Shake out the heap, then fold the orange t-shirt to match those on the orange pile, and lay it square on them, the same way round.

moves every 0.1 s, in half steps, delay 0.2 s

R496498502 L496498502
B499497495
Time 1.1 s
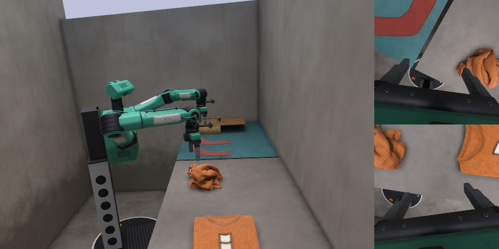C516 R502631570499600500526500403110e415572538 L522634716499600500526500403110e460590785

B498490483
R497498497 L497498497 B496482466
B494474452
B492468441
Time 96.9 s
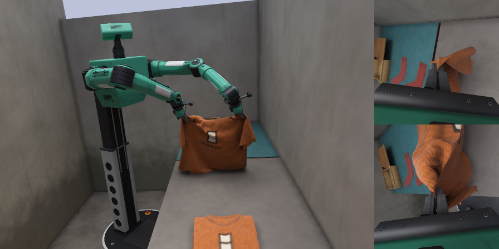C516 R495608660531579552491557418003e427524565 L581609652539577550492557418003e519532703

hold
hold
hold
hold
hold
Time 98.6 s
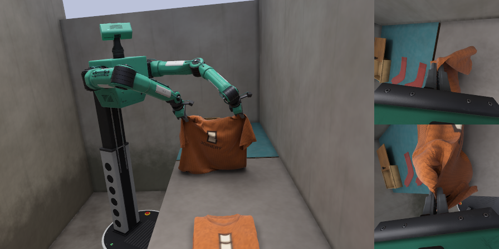C516 R495608660531579552492557418003e428524564 L581608652539577550492557418003e519531703

R498498514 L497496513 B503493501
R498498514 L498498514 B503493501
R498498514501502498500 L498498514 B503493502
R499498517 L500498516 B503492502
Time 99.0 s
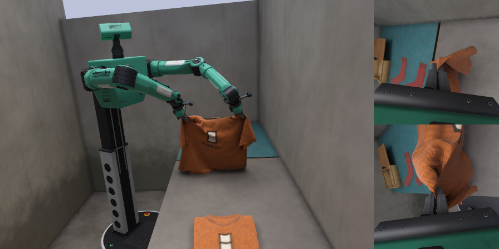C516 R495608660531579552492557418003e430524563 L581609652540577550492557418003e520530703

R499498520 L499496517 B504491502
R497498519e515498516 L497496516 B504491501
R497498519 L500496516501502498500 B504491501
R499498520 L499498517 B504490502
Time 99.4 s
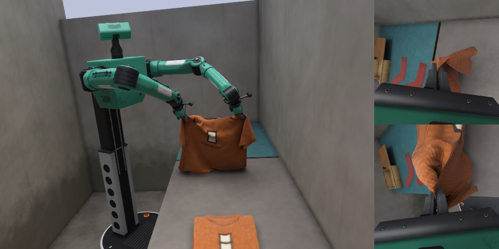C516 R495608661532579552492557418003e432525561 L581609652539577550492557418003e521529703

R497498521500502500500 L499498520 B505489502
R497498521 L499498520 B505489502
R497498521 L500496518 B505489502
R499498523 L499498520500502500500 B505488502
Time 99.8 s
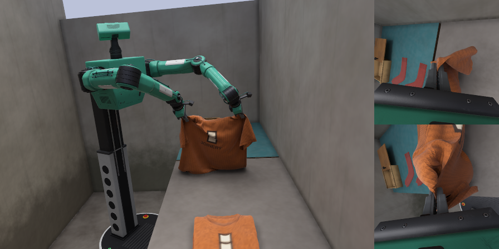C516 R495608660532579552492557418003e435525560 L581609652540577550492557419003e521527702

R501498524 L499498520 B505488502
R501498524500502500500 L499496520 B505487503
R498498524 L497496521 B505487503
R496498526e516504519 L499496523 B505487502
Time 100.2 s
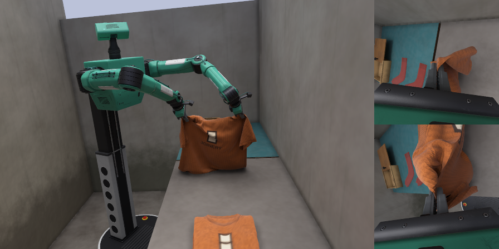C516 R495608660531579552492557418003e438526557 L581609652540577550492557419003e522526702

R498498527e516502519 L499498523500502500500 B506487502
R501498527e516504519 L499498523 B506486503
R501500527502502501500e514508517 L501498524 B506485503
R498500527e516506521 L501498524 B506485502
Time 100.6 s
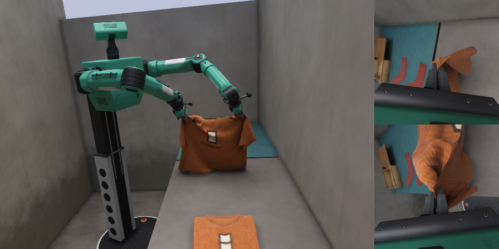C516 R495608660531579552492557418003e441527555 L581608652540577550492557418003e522525701

R496498526 L498498524502502501500 B506486502
R498496527 L499494526 B506485503
R498498530500502500500 L499496526 B506485503
R499498528 L501496524 B507484503
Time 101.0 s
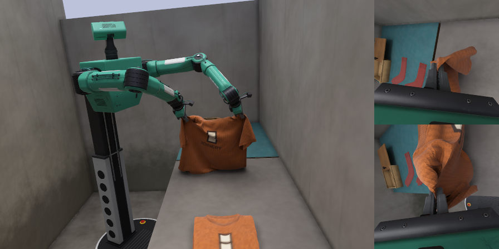C516 R495608660531579553492557419003e444528553 L581609652539577550492557419003e522523700

R499498528 L499498523500502500500 B507484503
R499498528 L499498523 B507484503
R499498528501502498500 L499498526 B507485503
R498498530 L498496527 B507484503
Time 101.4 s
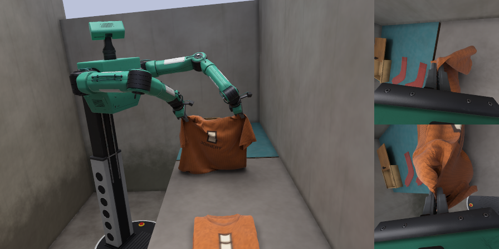C516 R495608661531579552492557418003e448530551 L581609652539577550492557418003e522522699

R498498530500502500500 L498496527501502498500 B506484503
R498496530e515500529 L499496526 B506484503
R499496528 L498496524 B507484503
R499498528 L499498526 B507484503
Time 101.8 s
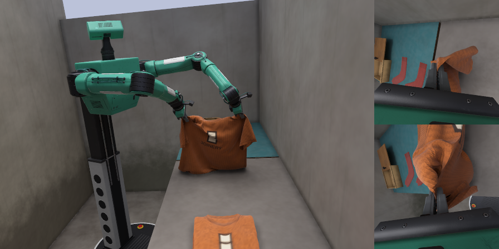C516 R495609660531579552492557418003e451532549 L581609652539577550492557419003e521521698

R501498527500502500500 L501498524500502500500 B507484503
R499498528 L501498524 B507483502
R498498530 L499496526 B507483503
R497498529501502498500 L498496524 B506484503
